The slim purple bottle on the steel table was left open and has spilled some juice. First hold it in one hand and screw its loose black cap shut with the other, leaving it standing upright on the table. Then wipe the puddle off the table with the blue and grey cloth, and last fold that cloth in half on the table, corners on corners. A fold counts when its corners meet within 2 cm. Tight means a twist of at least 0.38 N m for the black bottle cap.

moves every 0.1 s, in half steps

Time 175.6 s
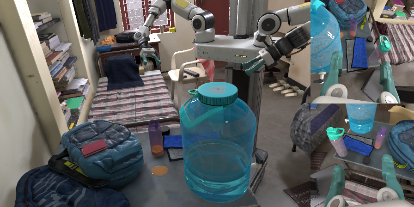C527 R487598551531553421416477452072e517526638 L579588469418555516521503598072e684541504

R502498502 L502498502
R502502502 L502502502
R502508502e500510500 L502508502e500510500
R500518500e500520500 L500518500e500520500
R500528500e500532500 L500528500e500532500
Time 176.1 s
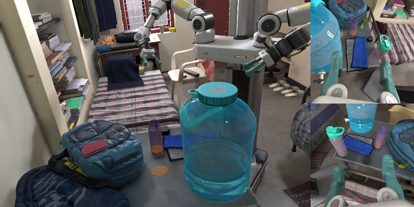C527 R487600551531553421416477452072e517528638 L579590469418555516521503598072e685543504

R500538500e500540500 L500538500e500540500
R502548502e500548500 L502548502e500546500
R502556502e498554500 L502556502e500552498
R502558502e496554500 L502556502e500552498
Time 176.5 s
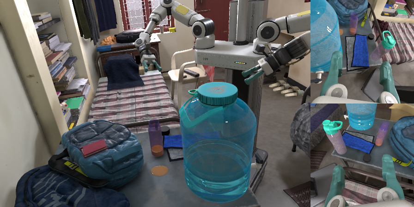C527 R487609551531553421416477452072e516537638 L579599469418555516521503598072e684551504

R502552500e496550500 L500552502e500550498
R502544500e500544500 L500544500e500544500
R500540500e502544500 L502542500e500544500
R500544502e502546500 L502544500e500546500
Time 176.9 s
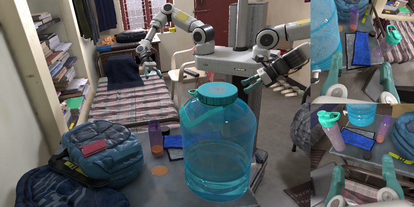C527 R487618551531553421416477451072e516546638 L579608469418555516521503598072e684561504

R500548502e500548500 L502548502e500548500
R502546502e500546500 L500546502e500548500
R502542500e500544500 L500542502e500546500
R502544500e500546500 L502544500e500546500
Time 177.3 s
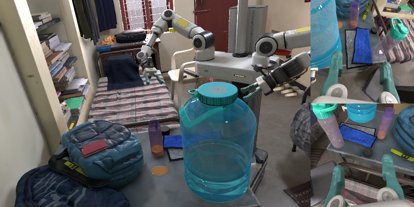C527 R487626551531553421416477451072e516555638 L579616469418555516521503598072e684570504

R502544500e500546500 L502544500e500546500
R500542502e502544500 L502544500e500544500
R500542502e500544500 L500544502e500544500
R500544502e500546500 L502544502e500544500
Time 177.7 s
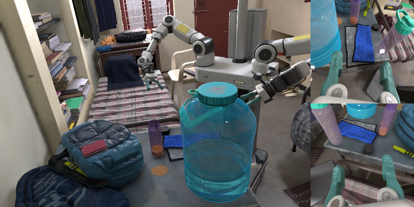C527 R487636551531553421416477452072e516564638 L579626469418555516521503598072e684578504

R502546500e500546500 L500544502e500546500
R502546500e500546500 L502544500e500546500
R502544500e500544500 L500544500e500546500
R500542502e500544500 L502544502e500544500
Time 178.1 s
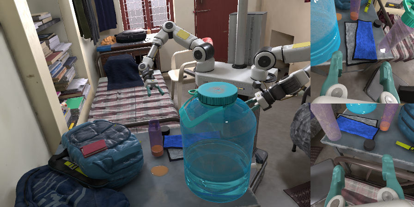C527 R487645551531553421416477451072e516573638 L579635469418555516521503598072e684587504

R500540502e502544500 L500542502e500544502
R500544502e500546500 L502544502e500546502
R502546500e500548500 L502544500e500548500
R502546500e500548500 L502546500e500548500
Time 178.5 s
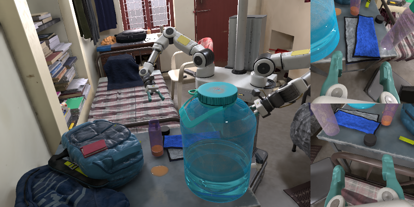C527 R487654551531553421416477452072e516581638 L579643469418555516521503598072e684596504

R502542500e502546500 L500542500e500546500
R500532502e506540500 L500534502e500542502
R500522502e504528500 L500522502e500530502
R502512502 L502512502
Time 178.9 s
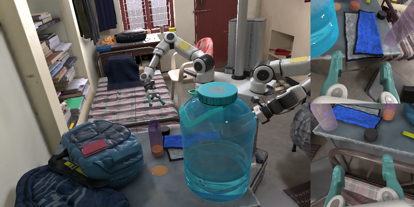C527 R487661551531553421416477451072e517589638 L579650469418555516520503598072e684604504

hold
hold
hold
R500498498498502502500 L496500502
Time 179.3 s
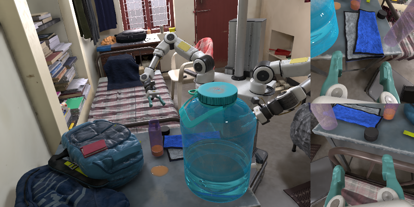C527 R487661551531553421416477452072e517589638 L579651469418555516521503598072e685604504

R499494488493512510500 L476498505500496504500
R498488474487528521500 L450498509500492508500
R499480454486550531500 L419498515501488512500
R498472438488566539500 L397498520501484516500
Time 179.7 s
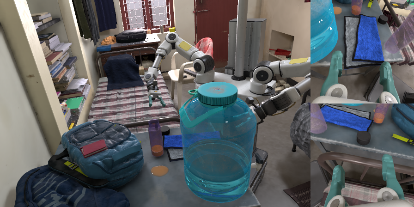C527 R486659546512550414412464467072e521591643 L570651471415552513516503599072e681604500

R500466430504576536500 L383496523501482518500
R502464430522580527500 L379496523501482518500
R504468436541570512500e482398389 L385498519501482518500
R509476441552556499500e508358333 L397500514501484518500
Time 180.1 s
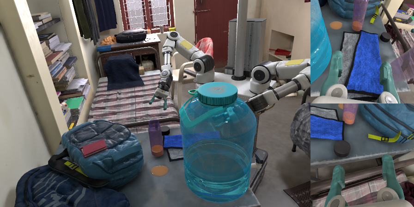C527 R486654533463557427414450505072e520585638 L548651475409542504505503600072e667602488

R511482449557540487500e549354311 L407500511501484516500
R511486455549524481500e546408353 L420504507501486514500
R510488463543512475500e499476414 L428504504499488512500
R512498469542506471500e449526451 L430506504501490512500
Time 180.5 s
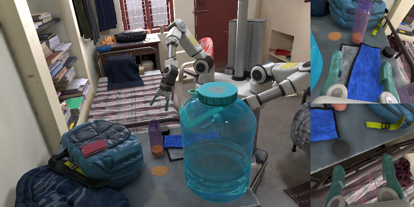C527 R487651524458581458410457505072e525566610 L531651476406533496497502600072e652604481

R514510469552496459500 L414512497501488514500
R518522465559488448500 L397522490501484518500e400552472
R520534463557480447500 L389530484501486518500
R520540463545478453500 L395528486501488514500
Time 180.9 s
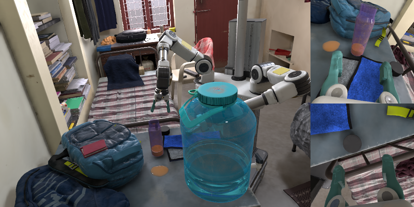C527 R490655517487599489402486489072e509580597 L513655474404524489488501599072e635613475

R514538465526486472500 L415522489
R512536467 L436516494
R507524480 L464510496
L486504499
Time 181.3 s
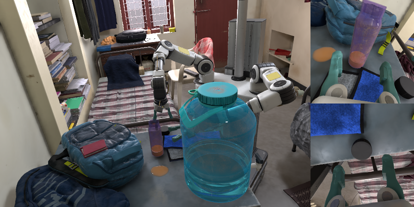C527 R492662511501600501402501482072e505589586 L499659472403521486486500599072e622619475

hold
hold
R500498500
hold
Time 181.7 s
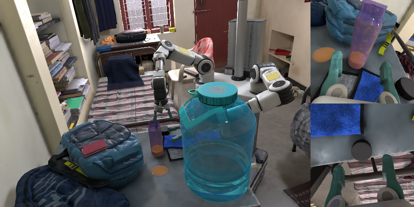C527 R492662511500600500402500482072e505589586 L499659472403521486485500599072e622620475

hold
L502496500
hold
hold
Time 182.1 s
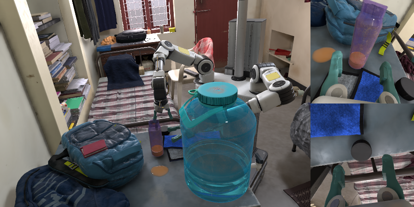C527 R492662511500600500402500482072e505589586 L499659472403521486485500599072e622619475

hold
R502514502 L484504499
R504530502 L464512494
R504548502 L441520491
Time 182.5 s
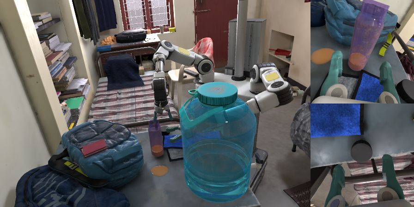C527 R492664511500600500402500482072e504590586 L496660472403521486485500599072e619621476

R504556502 L431522488
R504558502 L429520490
R504554502 L435516490
R502542502498498500500 L448512493
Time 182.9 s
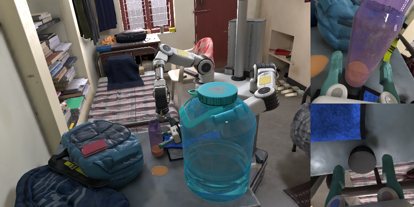C527 R493675511500600500402500482072e502595584 L482664469403521486486500599072e607628479

R502530502 L462508494500498502500
R502514502 L480504499
hold
R502500500 L500498500500500500500
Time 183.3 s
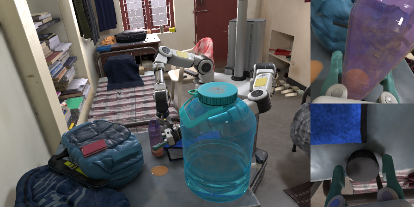C527 R493680511500600500402500481072e502596583 L477666469403520485485500599072e602631482

R502498500500500500460 L502498500500500500460
R500498500500500500460 L502498500500500500460
R500498502500500500460 L502498500500500500460
R502498502
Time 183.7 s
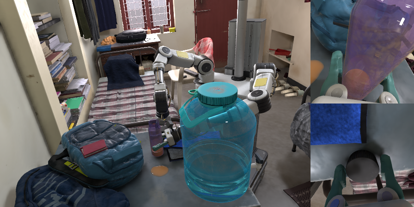C527 R493680511500600500402500481057e502597583 L477666468403521485485500599069e602631482

R502498502500500500460 L502496502500500500460
R502498500500500500490 L502496502500500500490
R502498500500500500490 L502496502500500500490
R502498500500500500490 L502498500500500500490
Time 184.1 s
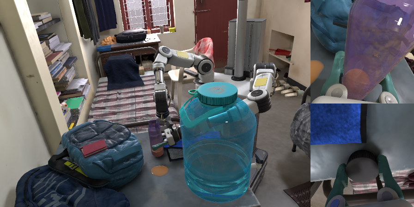C527 R493680511500600500402500481055e502597583 L477666468403521485485500599062e602631482

L502498502
hold
hold
hold
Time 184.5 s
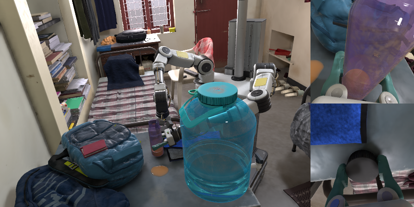C527 R493680511500600500402500481055e502597583 L477666469403521485485500599062e602631482

hold
hold
R502498502
R502496502 L502496500
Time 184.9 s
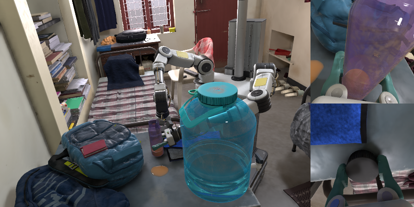C527 R493680511500600500402500481055e502597583 L477666469403521485485500599062e602631482

hold
hold
L502496502
hold
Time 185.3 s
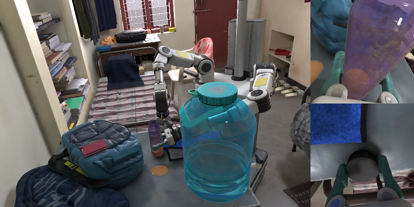C527 R493680511500600500402500481055e502596583 L477666468403521486485500599062e602631482

hold
R504474500500494500500 L504482502
R504446496500484502500 L506468502498500500500
R504414494500472502500 L510464501494502502500
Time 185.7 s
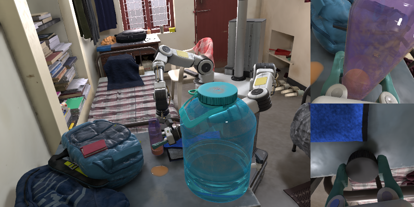C527 R493675511500600500403500477055e502595584 L477663469403521485485500599062e602628481

R504396492500464502500 L514472503490504505500
R503384490500460500500 L520480503486504509500
R503380490502460500500 L526484506483506511500
R503378490502458500500 L530486504481506511500
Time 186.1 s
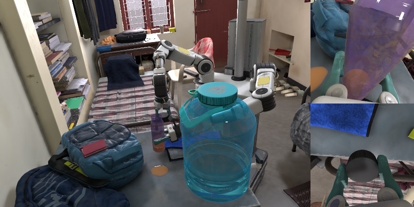C527 R493655509499600499411499454055e505588586 L480659469402516486487508599062e607629480

R505380488502458500500 L532488504481508511500e536536492
R505382480500456500500 L528490506483508511500e536540496
R506390472500452500500 L526490506485506511500
R508412465502436504500 L520492505486504509500
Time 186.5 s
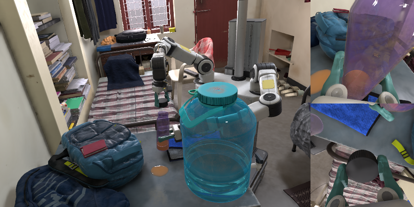C527 R494633505500600499428499431055e509584583 L486657470401507490491519598062e614636478

R508438463503420510500 L516492503490504507500
R508460461501408516500
R506470460499402518500 L504496502
R506474458499402518500 L502496502498500500500
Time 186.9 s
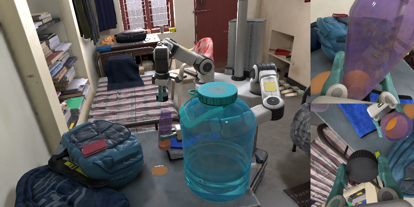C527 R495623498492600498477496403055e511585576 L488657470400504491492523597062e616640479

R507478455499402516500
R509480451499402516500
R509480449499402518500
R509482449499402518500
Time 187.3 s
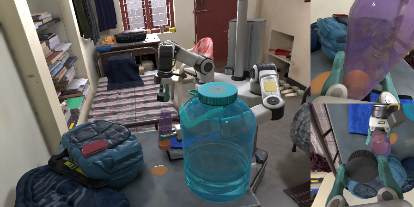C527 R496619488485598490541497409055e513586570 L488657470400504491492523597062e616639478

R509482449499404518500
R509484453499408516500
R510486457499418514500
R508488467499434512500
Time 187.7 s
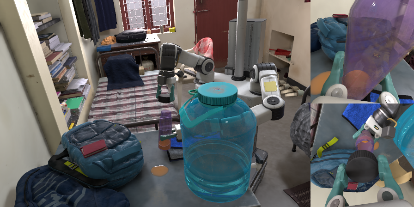C527 R498617479484597480586504448055e514589565 L488657470400504491492523597062e616639478

R507490476498450508500
R503494488498472506500
hold
hold
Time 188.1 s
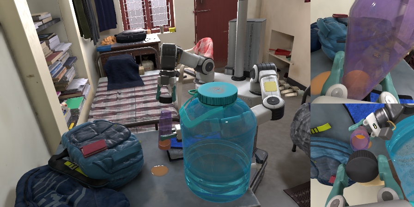C527 R498616475485596476595507469055e515590563 L488657470400504491492523597062e616639478

R502498502500500500500
R502498502
hold
hold
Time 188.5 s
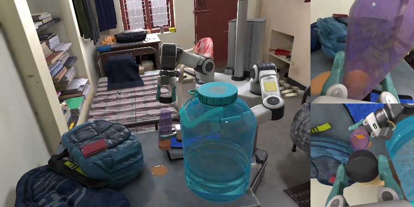C527 R498616475485596476595507470055e515590563 L488657470400504491492523597062e616639478

hold
R500498504 L500498502
L500500502
hold
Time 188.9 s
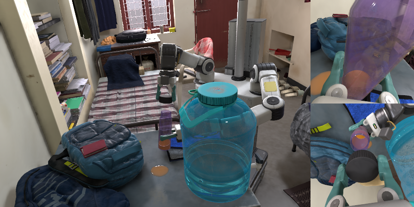C527 R498616476485596476595507470055e515590563 L488657470400504491492523597062e616639479

hold
L502496502
hold
R502508508
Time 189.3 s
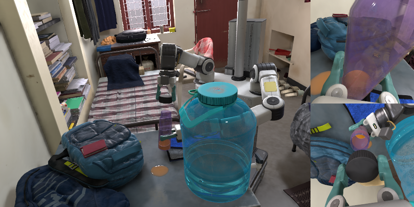C527 R498616476485596476595507470055e515590563 L488657470400504491492523597062e616639479

R503524518
R503538524500500498500
R503544522
R501542514
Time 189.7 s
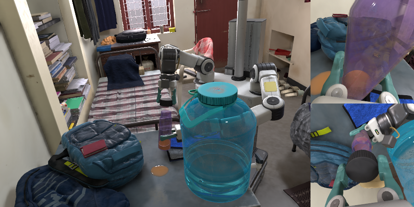C527 R498622479485596476595507469055e511591568 L488657471400504491492523597062e616639479

R500536504
R498526498
R500520496
R500516496498500500500
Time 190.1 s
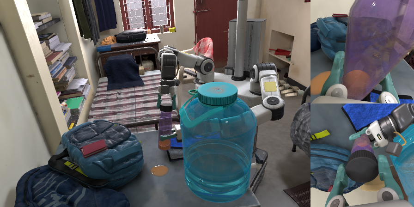C527 R498628479486596476595506469055e509593569 L488657470400504491492523597062e616639479

R500516498
R498512498
R500506500
hold
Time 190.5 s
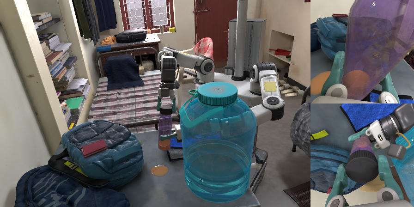C527 R498631478486596475595506469055e509594569 L488657470400504491492523597062e616639479

hold
hold
R500510498
R498520496500506498500
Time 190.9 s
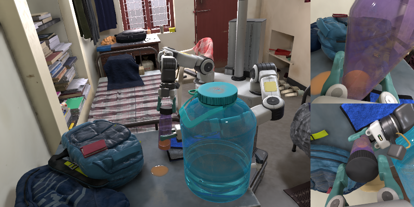C527 R498631478486596475595506469055e509594569 L488657470400504491492523597062e616639479

R498518496493542488500
R500508500487582479500
R502500502482610473500
R502500502482616471500
